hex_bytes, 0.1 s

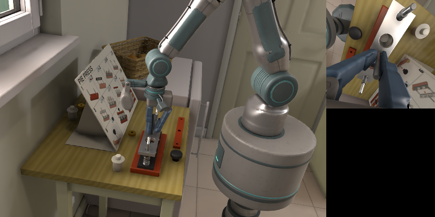R 25 601 951, 0 100 1, -100 0 -8, 11. Base. Camera 710, 5 47 88, 99 -11 0

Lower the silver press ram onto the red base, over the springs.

800800800800800800C19800800800
